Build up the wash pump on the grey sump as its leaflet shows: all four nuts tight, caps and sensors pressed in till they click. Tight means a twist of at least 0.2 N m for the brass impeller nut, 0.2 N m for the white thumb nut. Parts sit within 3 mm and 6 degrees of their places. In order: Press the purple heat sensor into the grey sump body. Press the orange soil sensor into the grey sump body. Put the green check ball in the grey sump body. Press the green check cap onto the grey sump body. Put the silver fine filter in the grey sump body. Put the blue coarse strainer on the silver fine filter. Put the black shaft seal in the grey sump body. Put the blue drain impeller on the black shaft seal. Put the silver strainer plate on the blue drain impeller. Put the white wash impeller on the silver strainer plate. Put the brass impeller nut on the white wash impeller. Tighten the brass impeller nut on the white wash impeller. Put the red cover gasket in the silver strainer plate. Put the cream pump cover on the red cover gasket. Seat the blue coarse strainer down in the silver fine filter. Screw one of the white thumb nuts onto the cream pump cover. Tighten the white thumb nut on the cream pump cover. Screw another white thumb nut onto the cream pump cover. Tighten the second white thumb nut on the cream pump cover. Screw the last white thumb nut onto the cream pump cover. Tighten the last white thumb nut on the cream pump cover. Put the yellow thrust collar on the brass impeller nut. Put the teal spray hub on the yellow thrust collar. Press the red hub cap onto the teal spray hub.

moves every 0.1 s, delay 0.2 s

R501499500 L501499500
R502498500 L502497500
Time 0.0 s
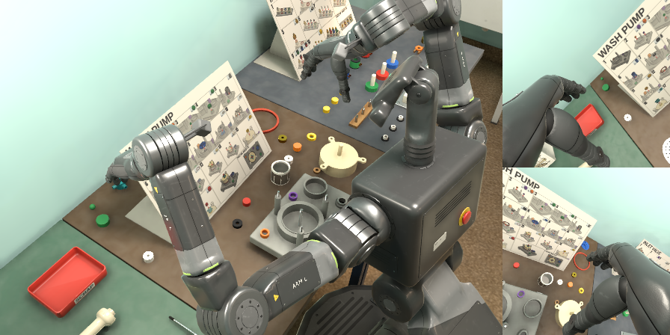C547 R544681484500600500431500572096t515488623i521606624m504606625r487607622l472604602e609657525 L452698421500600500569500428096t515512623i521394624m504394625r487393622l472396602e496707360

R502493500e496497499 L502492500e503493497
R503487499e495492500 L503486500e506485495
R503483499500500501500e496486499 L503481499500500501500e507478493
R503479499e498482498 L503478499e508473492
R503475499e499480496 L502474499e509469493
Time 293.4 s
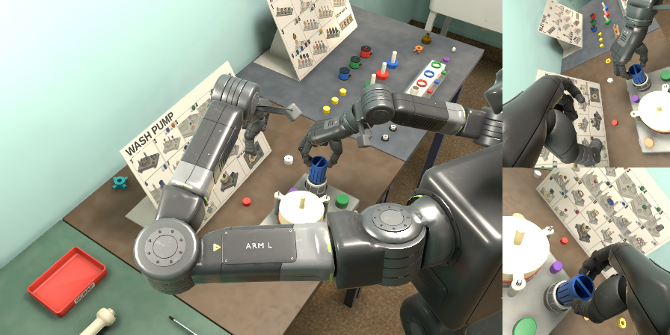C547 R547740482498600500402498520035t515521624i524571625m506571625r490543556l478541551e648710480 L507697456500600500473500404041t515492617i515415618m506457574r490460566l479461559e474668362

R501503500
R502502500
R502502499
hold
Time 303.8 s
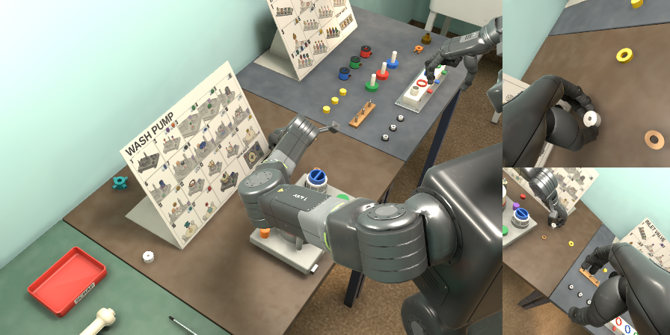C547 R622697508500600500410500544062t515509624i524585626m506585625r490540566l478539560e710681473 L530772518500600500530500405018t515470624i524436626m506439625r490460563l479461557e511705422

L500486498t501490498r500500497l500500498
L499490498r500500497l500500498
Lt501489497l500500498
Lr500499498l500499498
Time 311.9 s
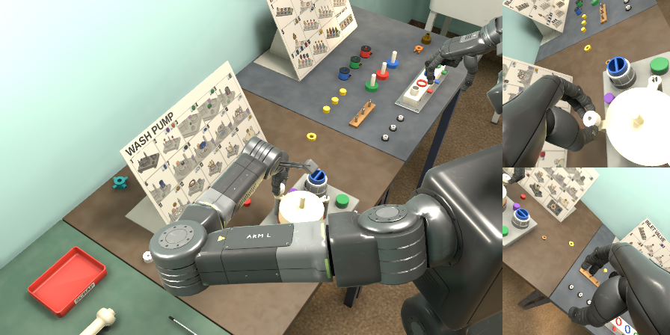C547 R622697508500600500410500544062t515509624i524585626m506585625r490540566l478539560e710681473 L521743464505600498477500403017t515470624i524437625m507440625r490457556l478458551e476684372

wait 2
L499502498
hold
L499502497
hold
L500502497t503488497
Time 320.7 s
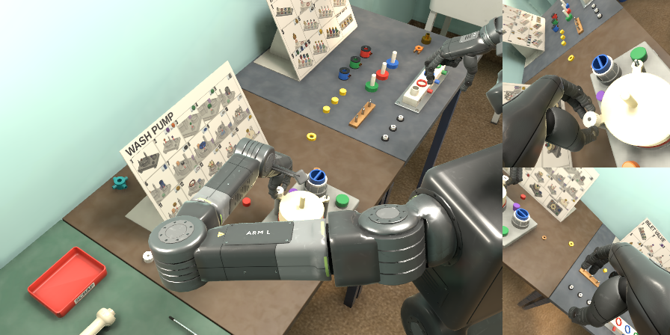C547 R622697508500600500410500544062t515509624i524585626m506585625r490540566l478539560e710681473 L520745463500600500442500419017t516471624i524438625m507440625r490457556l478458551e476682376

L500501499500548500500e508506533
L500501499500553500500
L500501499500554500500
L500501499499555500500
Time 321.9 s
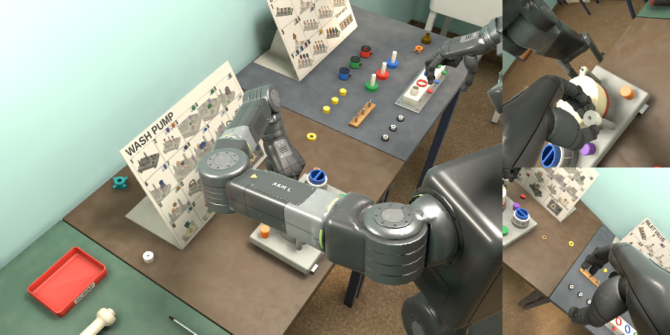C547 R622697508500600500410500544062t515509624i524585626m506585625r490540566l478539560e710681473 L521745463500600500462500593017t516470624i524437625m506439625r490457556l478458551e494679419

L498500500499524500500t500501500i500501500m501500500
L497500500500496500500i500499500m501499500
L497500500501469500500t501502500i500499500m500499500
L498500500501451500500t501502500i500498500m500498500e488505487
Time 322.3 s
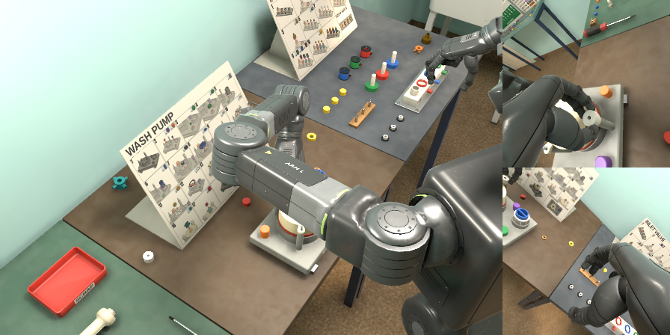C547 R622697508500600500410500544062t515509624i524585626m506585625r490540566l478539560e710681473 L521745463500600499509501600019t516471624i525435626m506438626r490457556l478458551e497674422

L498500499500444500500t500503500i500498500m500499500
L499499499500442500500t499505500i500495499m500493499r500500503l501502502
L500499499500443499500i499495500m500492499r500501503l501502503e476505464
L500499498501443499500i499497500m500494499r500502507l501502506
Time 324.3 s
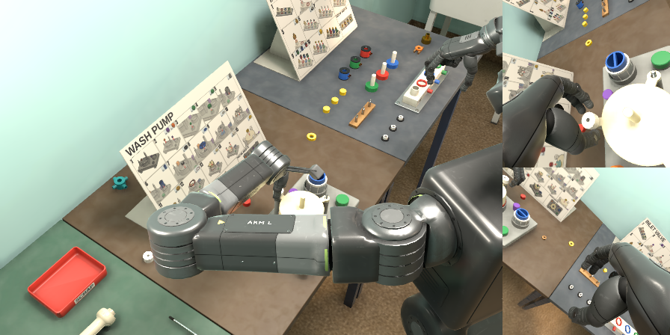C547 R622697508500600500410500544062t515509624i524585626m506585625r490540566l478539560e710681473 L521746463500600499494499400033t516477624i524429625m506429625r490460566l478461559e476682376

L500499501500448500500t499498500i500504500m500503500
L501499500500467501500t499496500i500505500m500505500
L500499499499486501500i500505500
Lt500496500i500505500m500505500
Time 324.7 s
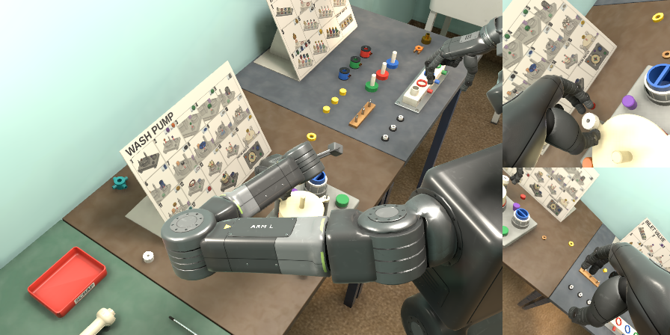C547 R622697508500600500410500544062t515509624i524585626m506585625r490540566l478539560e710681473 L521745463501600501563500422030t515476624i524431625m506431625r490460566l478461559e481692387

Lt500501500i500505500m500505500
Li500505500m500505500
Li500505500m500505500
L500500499500505500500i500506500m500500499
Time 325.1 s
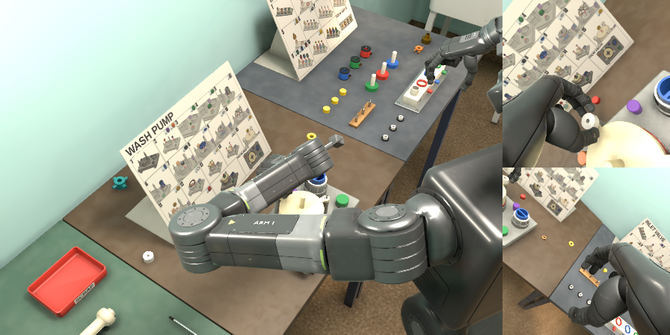C547 R622697508500600500410500544062t515509624i524585626m506585625r490540566l478539560e710681473 L521745463500600500567500425022t515474624i524437626m506437625r490460566l478461559e481692388

L501500499500524500500i500506500m500499500e491487482
L501500498500544500500t500496499i499502499m500502499
L500499498500554500500t501491498i499503498m500505499r500499498l501500498
L499499497500554500500t501487497i499505497m500507498r500500497e489472474
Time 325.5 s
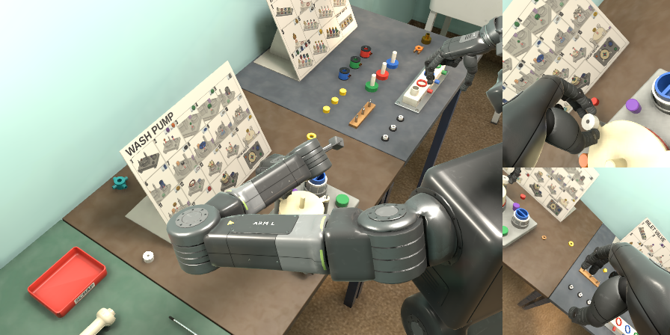C547 R622697508500600500410500544062t515509624i524585626m506585625r490540566l478539560e710681473 L521745464500600499549500413020t515475624i524442626m506438625r490460566l478461559e478688382

L499499498501548499500i499507497r500500497l501499497e491467486
L499498499501539499500m499507497r500500497e494466498
L499498499500535499500t498490498r500500497l501500497e497468507
L498499499500534500500r500500497l500500498e499474511
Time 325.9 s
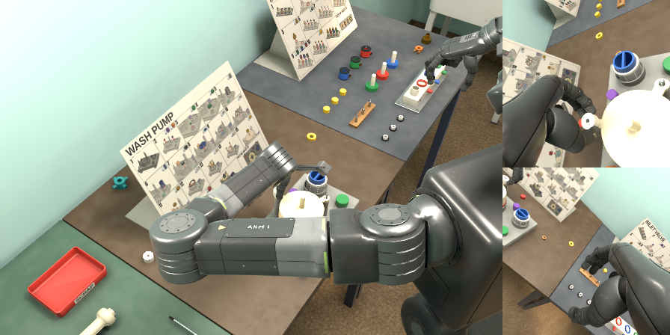C547 R622697508500600500410500544062t515509624i524585626m506585625r490540566l478539560e710681473 L521745463500600499481499402017t516473624i524441625m507439625r490460563l479461557e475676376

L497499500501532500500r500500497l500500498
L497498500501531500500t498489497r500500497l500500498
L497499500500533500500
L497499501500539500500r500499498l500499498
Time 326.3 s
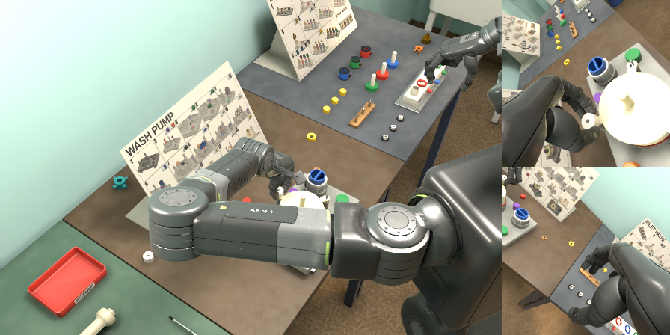C547 R622697508500600500410500544062t515509624i524585626m506585625r490540566l478539560e710681473 L521745463500600500439499421017t517473624i524441625m506440625r490460560l479460554e475670380

L497499501500544500500e507510526
L498499501500550500500
L498499501500555500500t496490498r499499499l500499499e515507543
L498499501500556499500
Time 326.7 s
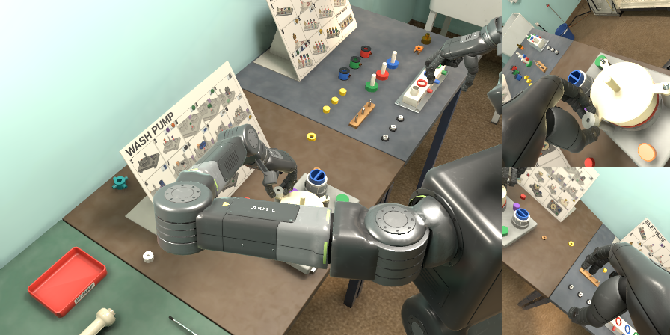C547 R622697508500600500410500544062t515509624i524585626m506585625r490540566l478539560e710681473 L521745463499600500406499465017t517472624i524440625m506439625r490459557l479459552e478674390

L498499502500557500500e523503549
L499499502500556500500i498509497r500498499
L499499502500557501500e526496543
L499499502500557500500
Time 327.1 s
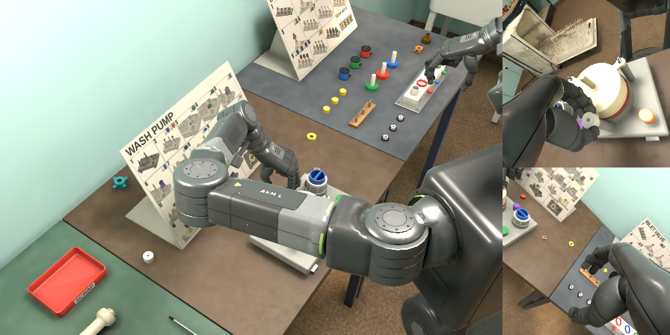C547 R622697508500600500410500544062t515509624i524585626m506585625r490540566l478539560e710681473 L521745463500600500409500542017t516471624i525440625m506439625r490458557l478459551e486676407

L500499502500558501500
L500499502500557501500e522493528
L500499502500555501500t497493498i498508498
L501499502500540500500t499497499i499503499m500503499
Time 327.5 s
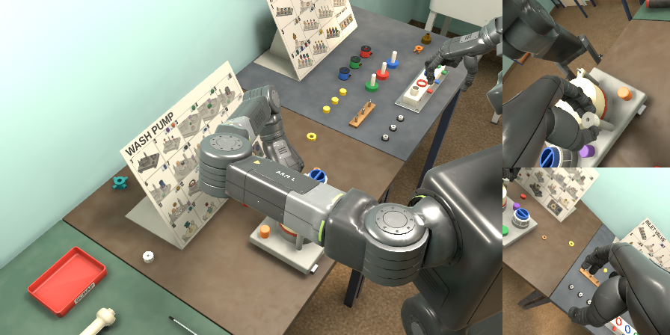C547 R622697508500600500410500544062t515509624i524585626m506585625r490540566l478539560e710681473 L520745463500600500465500594017t515471624i525439625m506438625r490457556l478459551e494674420

Lt501500500i500499500m500501500
L501499501500487500500t501501500m500499500
L500499501500462500500t500502500i500499499m500499499e493505491
L500500500500447500500t500503500i500499499m500499499
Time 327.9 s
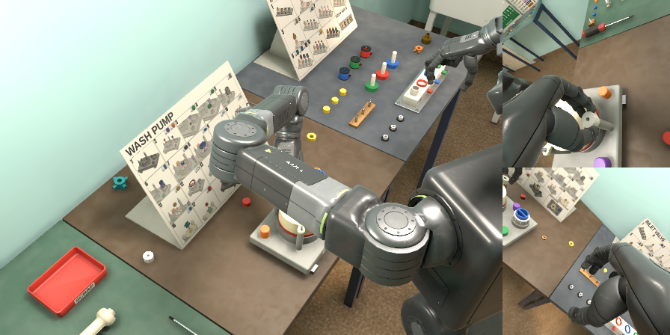C547 R622697508500600500410500544062t515509624i524585626m506585625r490540566l478539560e710681473 L521745463500600500508500600020t515471624i525437626m506436626r490457556l478459551e497673423

L500499500500444500500t500505500i499496499m500496499e482505477
L500499499500444500500t500505500i499493499m500494499r500500503l501502503
L500498499501444500500t500503500i499493500r500502506l501502505e475501464
L500499498501444500500i499495500m501498500r500501504l500501504
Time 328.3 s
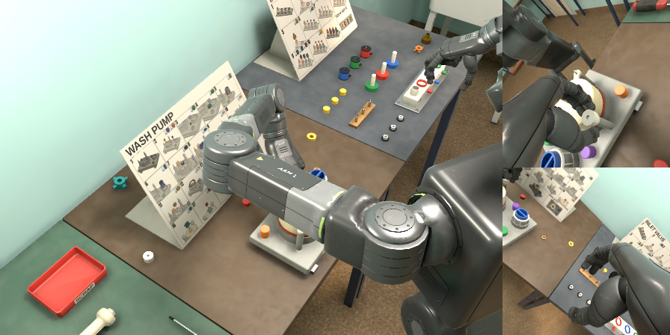C547 R622697508500600500410500544062t515509624i524585626m506585625r490540566l478539560e710681473 L521745464500600499440500580028t515475624i525433625m506433625r490457556l478459551e490675414

L499499498501444499500i499500500r500502505l500500502
L499499498501444499500r500501504l500500502e477496452
L499499498501444499500i500502500r500502503
L500499498501447499500r500500502l500500502
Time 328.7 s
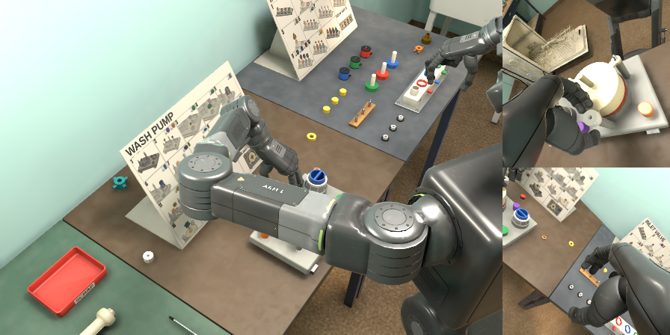C547 R622697508500600500410500544062t515509624i524585626m506585625r490540566l478539560e710681473 L521745464499600500401500513034t515477624i524428625m506429625r490459562l478460556e480675397

L501499498501452500500r500500502l500500502e489486465
L501499499501457500500
L501498499501463500500e496483485
L501500498500467500500l501500501
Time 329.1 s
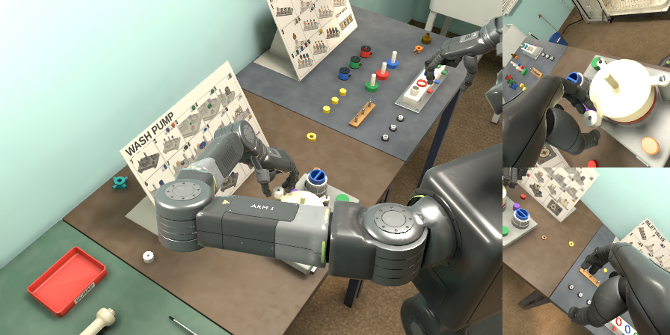C547 R622697508500600500410500544062t515509624i524585626m506585625r490540566l478539560e710681473 L520745463499600500417499444033t515477624i524429625m507429625r490460566l478461558e476670383

L501499498500470500500e498495490
L502499498500469499500e498510487
L501499499500467499500e500522489
L500499499500466500500e501528490
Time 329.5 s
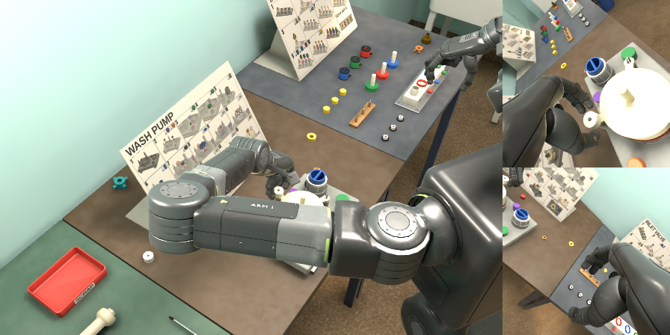C547 R622697508500600500410500544062t515509624i524585626m506585625r490540566l478539560e710681473 L520745463500600499450499413033t515477624i524429625m507429625r490460566l479461559e475669378

L500499500500462500500e503530496
L500499500501455501500
L500499501501449501500
L500499501501446500500
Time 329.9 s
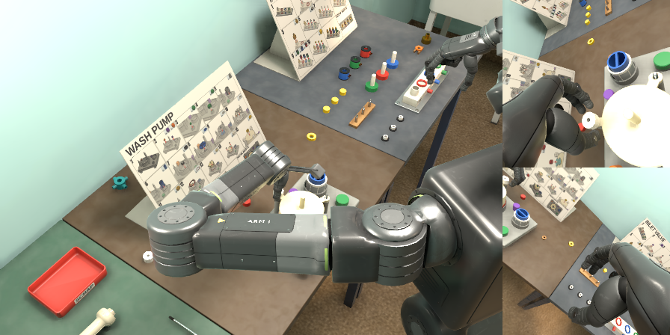C547 R622697508500600500410500544062t515509624i524585626m506585625r490540566l478539560e710681473 L521745463501600499499499400033t515477624i524429625m507429625r490460566l479461559e476680377

L500499500500450500500t500497500i500503500m500503500
L500499499500468501500t500496500i500504500m500504500
L500500499t500496500m500504500
Lt500496500i500504500m500504500
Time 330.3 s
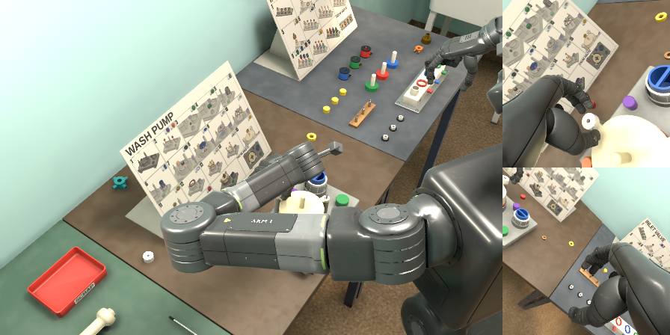C547 R622697508500600500410500544062t515509624i524585626m506585625r490540566l478539560e710681473 L521745463501600501563500422030t515476624i524431625m507431625r490460566l479461559e480688388

L500500499499500500500t500502500i500504500m500504500
Lt500502500i500504500m500504500
Li500504500m500504500
L500499499500505500500i500504500m500504500
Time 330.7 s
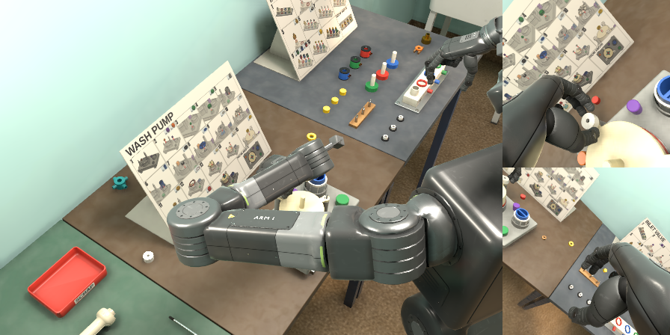C547 R622697508500600500410500544062t515509624i524585626m506585625r490540566l478539560e710681473 L521745463500600500567500426024t515475624i524436625m507436625r490460566l479461559e481689389

L500499499500524500500i500504500m500499500
L500500498500544500500i500504500m500499500
L500499497500555500500i500504500e486475463
L500499498500555500500t500498500i499500500m500501500e488466475
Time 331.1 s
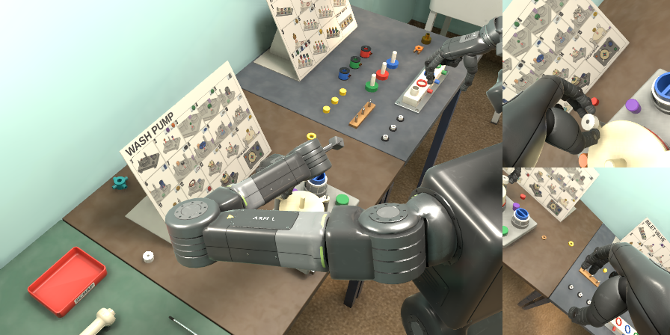C547 R622697508500600500410500544062t515509624i524585626m506585625r490540566l478539560e710681473 L521745464500600499549499413022t515476624i524440625m507438625r490460566l479461559e478685382

L500498499501546499500t500493499i499503499m500503499r500500499l500500499e493464491
L500498499501537499500t501488497i499506497m499505498r500500497l500500497e496467500
L500498499500532499500t501487497i499508497m499505498e498469506
L500498499500530499500i499509497m500506498r500500497l501500497e500475510
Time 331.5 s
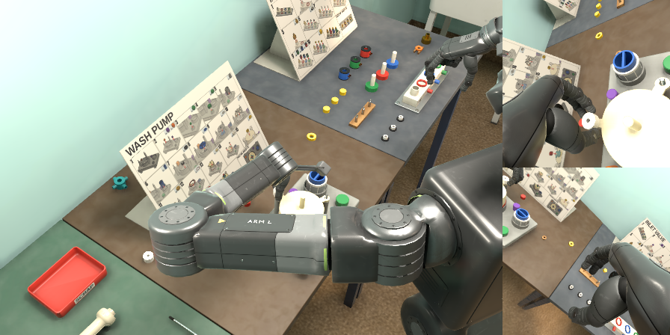C547 R622697508500600500410500544062t515509624i524585626m506585625r490540566l478539560e710681473 L521746463499600499482499402020t515474624i524439626m507438625r490460566l479461559e475672377

L499498500501530500500t500493499i499507498m500504499r500500497l501499498
L499498500501529500500t500492498r500500497l501499498
L499498499500529500500t499490498i498508498r500500497l500500498
L499499499500533500500t499489497m500504498r500500497l500500498
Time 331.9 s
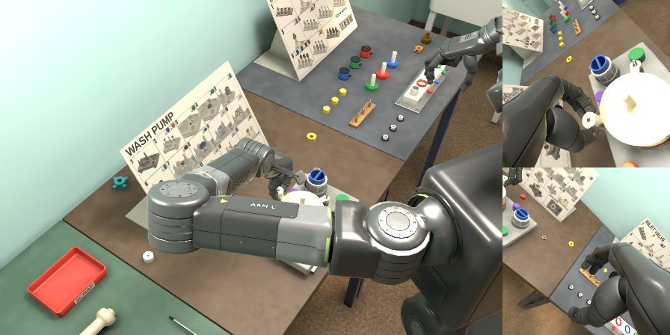C547 R622697508500600500410500544062t515509624i524585626m506585625r490540566l478539560e710681473 L521746463500600500443500418018t516473624i524440626m506440625r490460562l479460555e475666381

L499499500500540500500t499489497i498509497m500505498l500500498e505513519
L499499500500546500500i498510497r500499497l500499498
L499499500500550500500e512510537
L499499500500554500500l500499499
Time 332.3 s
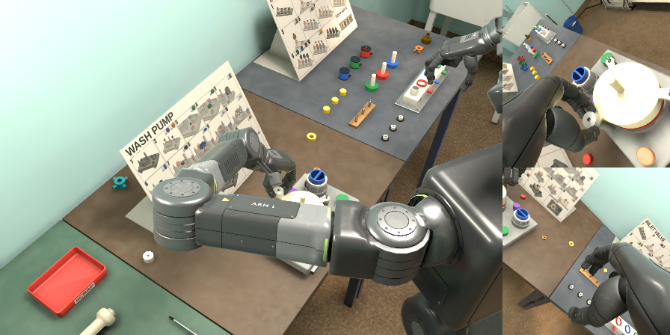C547 R622697508500600500410500544062t515509624i524585626m506585625r490540566l478539560e710681473 L521745463500600500411500455017t516472624i524439626m506440625r490460559l479460553e477671388

L499499500500557500500t498490497r499499499l500499499e520505546
L499499500500557501500
L499499500500557501500e526500546
L499499500500558501500i498511496r500498499
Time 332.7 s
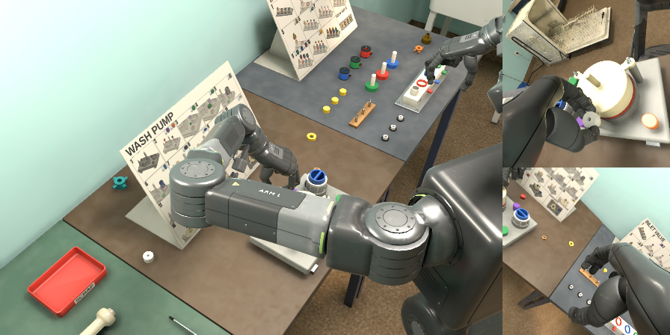C547 R622697508500600500410500544062t515509624i524585626m506585625r490540566l478539560e710681473 L521745463501600500404501528017t516471624i524439626m506439625r490459557l478458551e484674405

L499499501500557501500
L499499501500557502500e524493531
L499498501500557502500
L499498501500552502500t499494499i499507498m500504499
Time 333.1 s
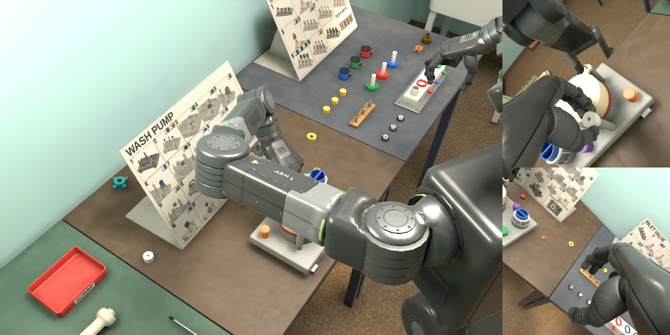C547 R622697508500600500410500544062t515509624i524585626m506585625r490540566l478539560e710681473 L521746463502600500453501588017t516471624i524438626m506439625r490457556l478458551e494673419

L499499502500534501500t500498500i500502500m500501500
L499499502500509501500t501501500i500499500m500500499
L499499501500479501500t501502500i499499500m500500499e497501496
L499500500501456501500t500503500i499499499m500500499
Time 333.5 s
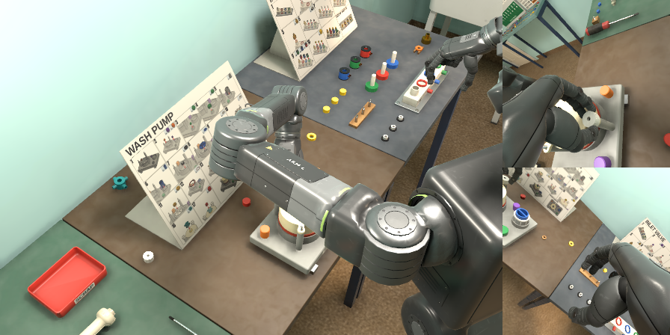C547 R622697508500600500410500544062t515509624i524585626m506585625r490540566l478539560e710681473 L521745463501600499509500600019t515471624i525437627m506437626r490457556l478458551e497671424

L498500500500445501500t500503500i499499499m500499500
L499499499500443500500t500506500i499494499m500494500r500501502l500501501e479506474
L500499498500444500500t500504500i499493499m500493499r500502504l500502504
L499499498501443500500r500503505l501503504e474500463
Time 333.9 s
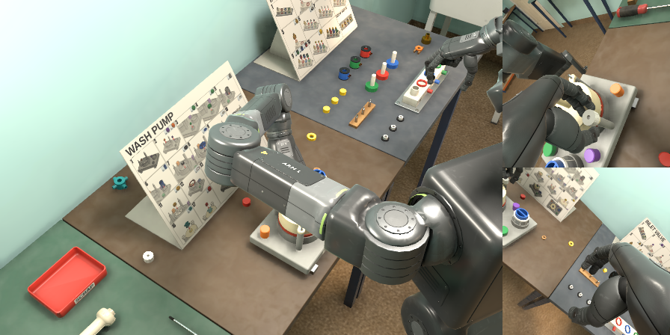C547 R622697508500600500410500544062t515509624i524585626m506585625r490540566l478539560e710681473 L521746464500600499452501588025t516474624i524433626m506434625r490457556l478458551e492674417

L499499498500444500500t499500501i500499500m500498500r500501506l501501505
L499499498500443500500
L500500498501444500500i500502500r500499503l500500503e478496453
L499499498501444500500m500501500r500500502
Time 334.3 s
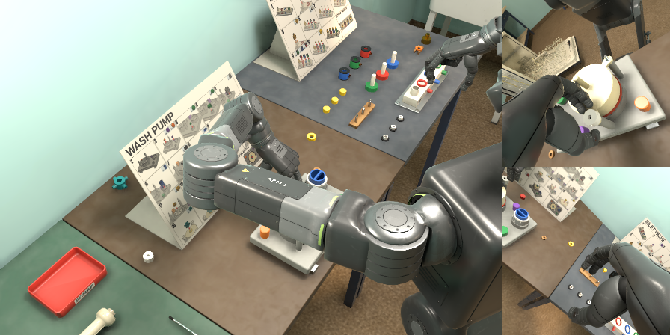C547 R622697508500600500410500544062t515509624i524585626m506585625r490540566l478539560e710681472 L521745464500600499404500527034t515477624i524428625m506428625r490459562l479461556e482674401

L500498498501448499500r500500502l500500502
L500498498501452500500e490482469
L501499498501460500500r500501501
L501499499501466500500
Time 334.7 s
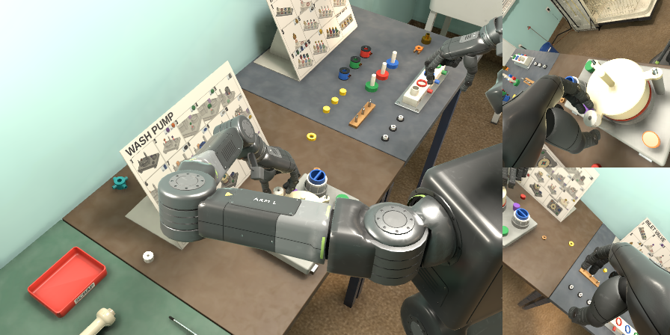C547 R622697508500600500410500544062t515509624i524585626m506585625r490540566l478539560e710681473 L520745463500600499411500454033t515477625i524429625m506429625r490459565l478461559e476669385

L501499499501471500500
L501499499500473500500
Re499500500 L502499498500472499500e498505491
L501499498500471499500e498521486
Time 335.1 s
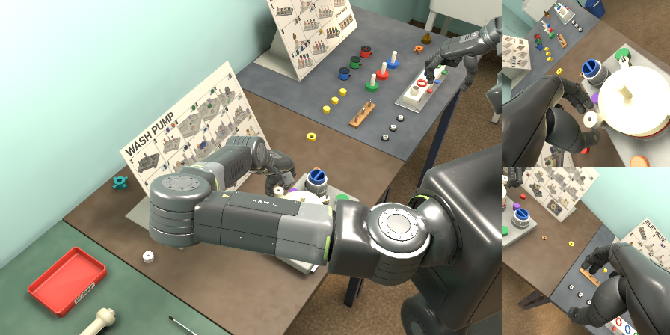C547 R622697508500600500410500544062t515509624i524585626m506585625r490540566l478539560e710681473 L520745464499600500442499418033t515477625i524429625m506429625r490460566l478461559e475663382

L500499499500469500500e499529488
L499499500500467501500e501531493
L500499500501459501500e504536500
L500499500501450500500
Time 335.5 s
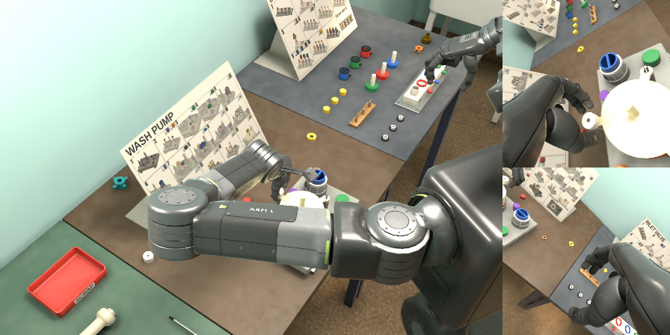C547 R622697508500600500410500544062t515509624i524585626m506585625r490540566l478539560e710681473 L521746463500600499479499402033t515477625i524429625m506429625r490460566l478461559e475673377

L500499500501444500500
L500499501500445500500t500496499i500502500m500502500
L501499500500463501500t500494499i500505500m500504500
L501500500500484501500t500494500m500504500
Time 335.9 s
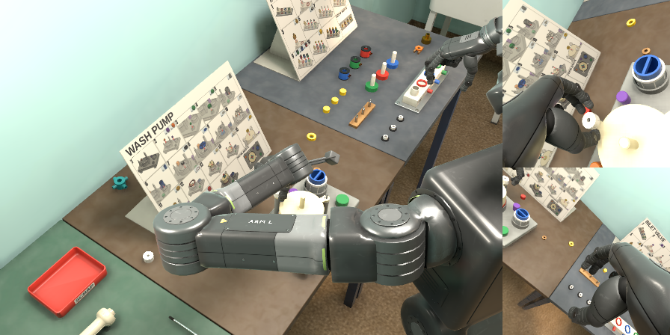C547 R622697508500600500410500544062t515509624i524585626m506585625r490540566l478539560e710681473 L520745463501600500548500412032t515477625i524429625m506429625r490460566l478461559e479685386

Lt500501500i500505500m500504500
Li500505500m500504500
Li500505500m500504500
Li500505500m500504500
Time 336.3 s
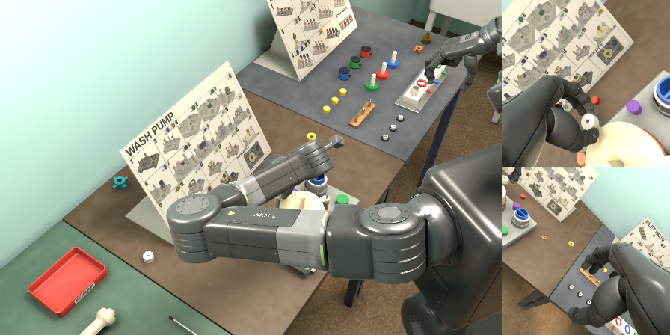C547 R622697508500600500410500544062t515509624i524585626m506585625r490540566l478539560e710681473 L521745463500600500567500425025t514474625i524435625m506434625r490460566l478461559e480687390

L500499499500502500500i500505500m500504500
L500499499499520500500i500505500m500505500
L500500498499541500500t500499500i500501500m500501500
L500499498500552500500t501494499i499502499m500501499
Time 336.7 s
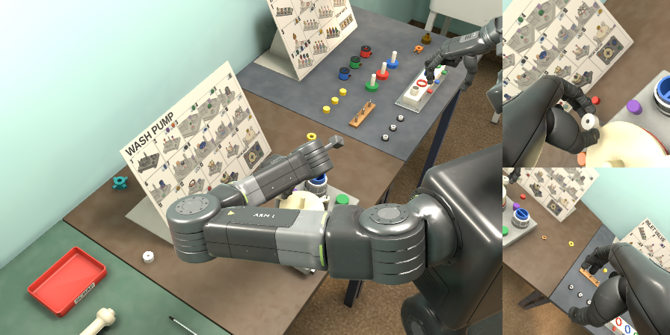C547 R622697508500600500410500544062t515509624i524585626m506585625r490540566l478539560e710681473 L521745464500600500564500423021t515475624i524441626m506439625r490460566l478461559e479686388

L500499497500553499500t501488498i499504498m500503498r500500497l501500498e490476471
L500499498501547499500t501487497i499507497m500505498
L500499499501540499500i499508497r500500497l501500497e495474493
L500499499501536500500t500489497i498510497m500507498r500500497e497472503
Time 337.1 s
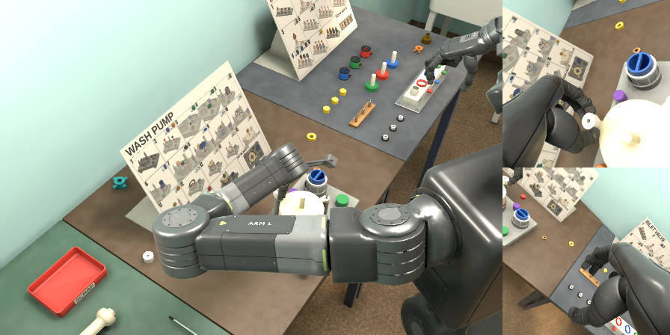C547 R622697508500600500410500544062t515509624i524585626m506585625r490540566l478539560e710681473 L521746463500600498500498400018t516473624i524440626m506439625r490460564l479461558e475678376

L500499499500534500500r500500497l500500498e499472511
L499499500500532500500t499489497r500500497l500500498
L498499499500530500500r500500497l500500498
L498499499500530500500e502503510
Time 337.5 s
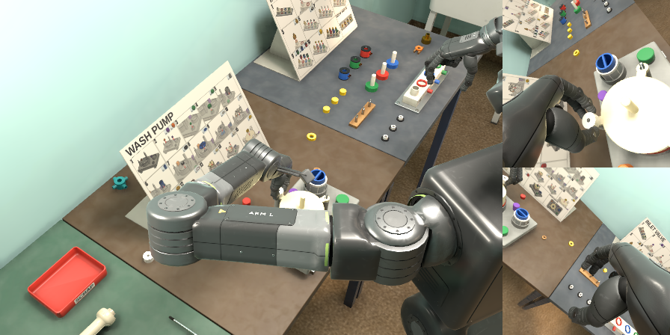C547 R622697508500600500410500544062t515509624i524585626m506585625r490540566l478539560e710681473 L521746463499600499452499412017t516473624i524441626m506440625r490460561l479460555e475668379

L498499499500535500500t499488497m500505498r500499498l500499498
L498499500500542500500e506511523
L498499500500547499500
L498499500500552500500r500499499l500499499e513510539
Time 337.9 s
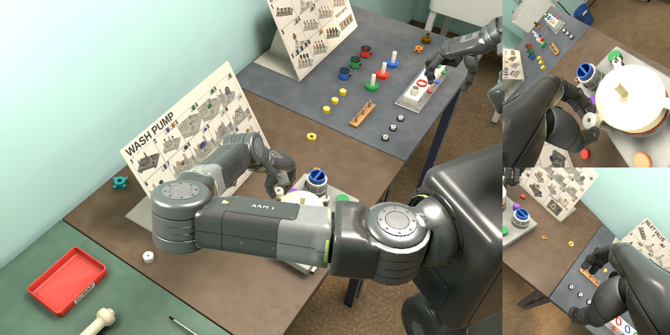C547 R622697508500600500410500544062t515509624i524585626m506585625r490540566l478539560e710681473 L521746463499600500418499443017t516473624i524440626m506440625r490460558l479460553e476671385

L498499500500555500500
L498499500500557500500e521502549
L498500500500557500500m499506497r499499499l500499499
L498499501500557501500
